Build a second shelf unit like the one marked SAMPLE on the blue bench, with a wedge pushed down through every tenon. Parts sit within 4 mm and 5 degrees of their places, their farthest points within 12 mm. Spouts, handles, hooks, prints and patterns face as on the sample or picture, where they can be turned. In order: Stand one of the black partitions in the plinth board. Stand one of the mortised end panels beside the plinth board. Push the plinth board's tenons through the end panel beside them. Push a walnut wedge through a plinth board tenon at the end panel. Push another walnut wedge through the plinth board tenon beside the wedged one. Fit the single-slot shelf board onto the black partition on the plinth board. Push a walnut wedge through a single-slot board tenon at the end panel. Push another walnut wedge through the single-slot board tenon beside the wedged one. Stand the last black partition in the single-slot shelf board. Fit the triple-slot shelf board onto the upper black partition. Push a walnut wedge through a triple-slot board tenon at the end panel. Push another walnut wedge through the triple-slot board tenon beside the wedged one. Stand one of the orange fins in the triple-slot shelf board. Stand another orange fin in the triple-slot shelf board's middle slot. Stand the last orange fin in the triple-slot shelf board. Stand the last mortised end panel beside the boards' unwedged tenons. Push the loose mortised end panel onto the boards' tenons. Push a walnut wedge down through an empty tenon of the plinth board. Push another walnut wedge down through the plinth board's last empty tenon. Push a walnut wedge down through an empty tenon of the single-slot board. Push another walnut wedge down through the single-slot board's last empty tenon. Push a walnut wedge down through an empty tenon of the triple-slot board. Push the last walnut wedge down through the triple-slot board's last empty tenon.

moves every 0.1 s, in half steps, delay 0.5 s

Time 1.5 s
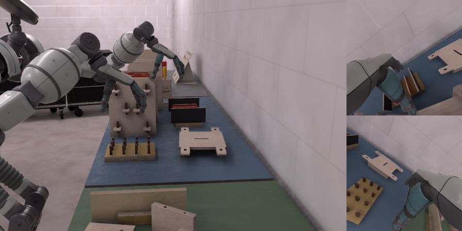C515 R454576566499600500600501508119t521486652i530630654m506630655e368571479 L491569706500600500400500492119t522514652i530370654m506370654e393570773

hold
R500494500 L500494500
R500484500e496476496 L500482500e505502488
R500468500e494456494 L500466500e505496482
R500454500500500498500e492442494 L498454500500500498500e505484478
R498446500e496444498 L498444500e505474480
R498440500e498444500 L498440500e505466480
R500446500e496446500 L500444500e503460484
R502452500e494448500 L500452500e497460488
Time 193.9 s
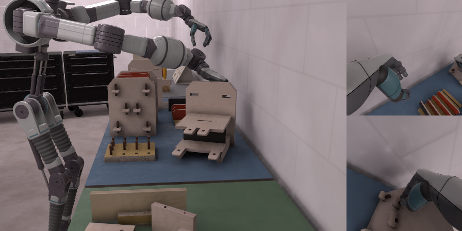C515 R550592652493586449592486464000t519548652i527563655m509554584e433518634 L538534801494588453401501515042t521473653i534411654m509411654e413475881

R500484500m500500497
R502470502m500501497
R498472494i500494498
R495488484t502503500i498503501m500501500e495486488
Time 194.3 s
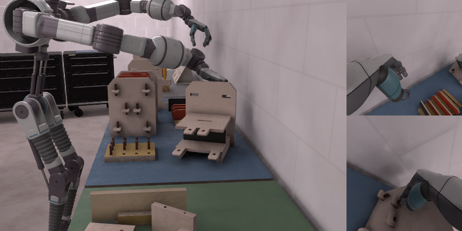C515 R550592650493586449593486465000t519548653i528561654m509555584e432518632 L538534802494588453401500515042t521473653i534411654m509411654e413475881

R493504484500500502500m500499505
Rm500498509
Rt503505499i500497499m500499508
Rm500500506
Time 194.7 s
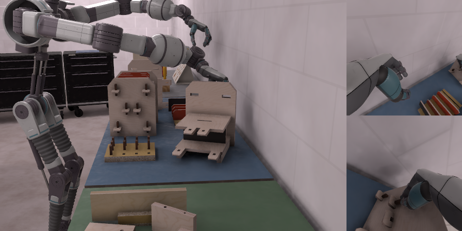C515 R550588650493586449592486465000t519549653i527562654m509556580e432517631 L538534801494588453401501515042t521473653i534411654m509411654e413475881

Rt503507498i501494498
Rt503508498i501492498m500500497
R500500500t502503499i500497499
Rt502502499m500500497
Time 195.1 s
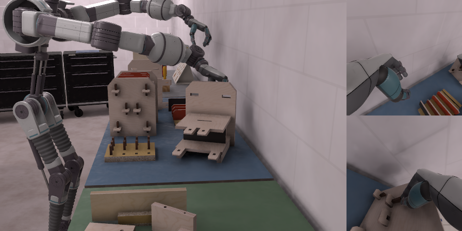C515 R549588647493586449593487465000t519550653i525566655m509554586e431515630 L538534801494588453401501515042t521473653i534411654m509411654e413475881

Rt502500499i500501500m500500502
R502498500m500500504
R502496498m500500505
Rt502503499i500501500
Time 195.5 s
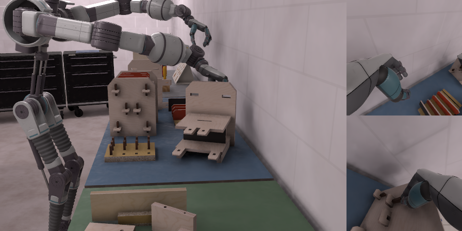C515 R549588648493586449593487465000t519551653i525566655m509555588e431515630 L538534802494588453401501515042t521473653i534411654m509411654e413475881

hold
hold
Ri500502500m500500499
hold
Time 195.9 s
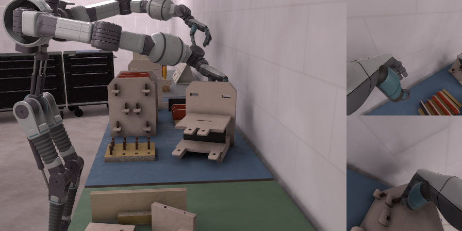C515 R549588648493586449593487465000t519548653i525564655m509554589e431515630 L538534801494588453401500515042t521473653i534411654m509411654e413475881

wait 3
Ri500503501
hold
Rt501503499
Rt501504499i500499499m500500498
R500504500m500500497
R500510496m500500496
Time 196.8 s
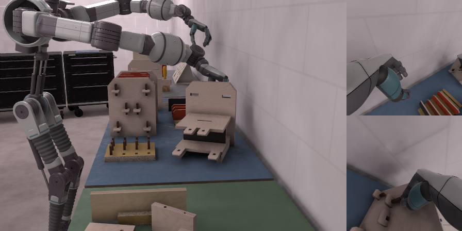C515 R549588647493586449593487465000t519548653i526563655m509554591e431515630 L538534801494588453401501515042t521473653i534411654m509411654e413475881

R498518494t501502499i500502500m500500499
R497520490m500500501
R495526490i500503501m500500502
R494536492
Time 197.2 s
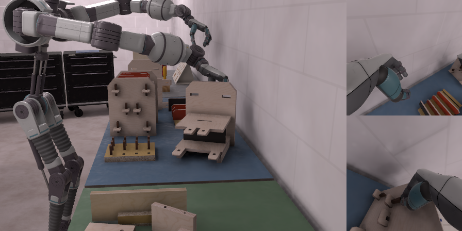C515 R549588647493586449593487465000t519549653i526564655m509555589e431515630 L538534801494588453401501515042t521473653i534411654m509411654e413475881

R496544494t501504499
R496552492i501501500m500500498
R497556488
Rm500500498
